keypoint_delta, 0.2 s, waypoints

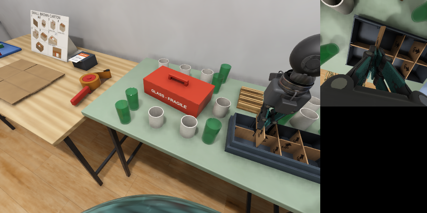R 334 380 315, 2 100 5, 92 0 -39, 2. Base. Camera 497, 0 70 71, 100 0 0

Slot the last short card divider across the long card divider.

R501510502502500494494500498 B500500500
